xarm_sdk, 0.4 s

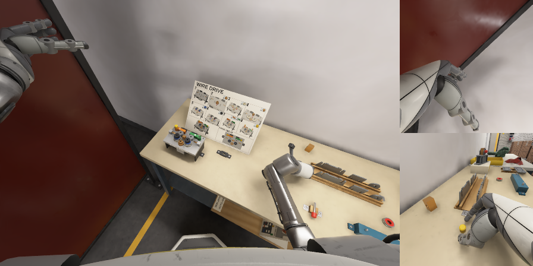R 483 -536 22, 51 -27 -82, -47 -88 -1, 21, tips 14 25 134, 17 76 136, 7 47 80, -11 44 71. L 552 290 635, 83 -56 -10, -56 -82 -7, 104, tips 9 10 133, 25 -112 135, 6 -113 135, -11 -113 131. Base. Camera 130 -3 781, 62 -3 -78, -5 -100 0
right.set_servo_cartesian([482.9, -536.2, 22.4, -179.5, -35.2, -28.6])
right.set_gripper_position(169)
right.move_thumb(14.3, 24.6, 134.1)
right.move_index(16.7, 76.1, 135.5)
right.move_middle(7.0, 46.7, 80.1)
right.move_ring(-10.7, 43.5, 70.8)
left.set_servo_cartesian([552.1, 290.1, 634.6, -145.5, -83.0, -68.6])
left.set_gripper_position(850)
left.move_thumb(8.8, 9.9, 133.1)
left.move_index(24.9, -112.5, 134.8)
left.move_middle(6.5, -112.5, 135.3)
left.move_ring(-11.4, -113.3, 131.3)
base.move(0.0, 0.0, 0.0)

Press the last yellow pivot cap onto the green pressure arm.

right.set_servo_cartesian([487.1, -538.4, 14.8, -179.4, -35.2, -28.5])
right.set_gripper_position(97)
right.move_thumb(15.5, 29.8, 134.1)
right.move_index(16.8, 68.2, 135.6)
right.move_middle(7.0, 46.7, 80.2)
right.move_ring(-11.0, 43.3, 70.9)
left.set_servo_cartesian([551.7, 290.3, 634.7, -145.5, -83.0, -68.6])
base.move(0.0, 0.1, 0.0)
